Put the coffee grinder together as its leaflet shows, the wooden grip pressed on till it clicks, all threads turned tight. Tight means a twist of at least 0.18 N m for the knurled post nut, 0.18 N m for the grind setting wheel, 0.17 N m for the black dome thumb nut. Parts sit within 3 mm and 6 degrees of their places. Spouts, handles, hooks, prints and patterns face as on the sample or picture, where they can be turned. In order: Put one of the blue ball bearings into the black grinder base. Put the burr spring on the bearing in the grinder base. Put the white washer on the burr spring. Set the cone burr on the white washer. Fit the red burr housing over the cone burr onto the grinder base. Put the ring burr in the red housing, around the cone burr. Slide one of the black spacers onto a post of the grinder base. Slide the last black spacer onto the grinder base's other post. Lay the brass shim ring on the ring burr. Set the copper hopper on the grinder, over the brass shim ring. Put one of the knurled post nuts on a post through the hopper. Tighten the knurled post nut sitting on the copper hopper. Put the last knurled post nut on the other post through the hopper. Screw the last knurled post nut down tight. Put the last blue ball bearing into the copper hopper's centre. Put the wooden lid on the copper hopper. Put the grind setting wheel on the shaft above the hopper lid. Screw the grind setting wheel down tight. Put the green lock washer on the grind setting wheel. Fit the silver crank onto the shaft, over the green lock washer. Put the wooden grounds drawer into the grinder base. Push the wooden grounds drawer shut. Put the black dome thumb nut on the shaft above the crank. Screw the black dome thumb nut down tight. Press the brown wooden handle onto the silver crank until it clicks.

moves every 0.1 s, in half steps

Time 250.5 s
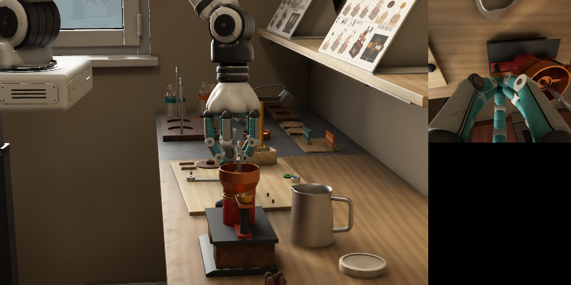C513 R509585567501599487416494446009t500488647i512496647m508510647r494510646l488496647e444453613

R499508499501592489500
R500506500502588490500r498499501
R499508499502574490500i499500500
R499506499500554492500r497499501
R499498499499530496500
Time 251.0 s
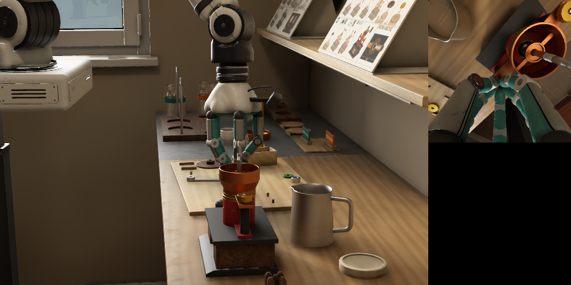C513 R508585568501599488401502515008t500487647i512496647m508510647r494509646l488495647e444453612

R499490499500506500500
R500488500500478503500r497500501
R497492500498454504500r500501500l501501499
R496496501498428507500i500500499
R497496500499406511500
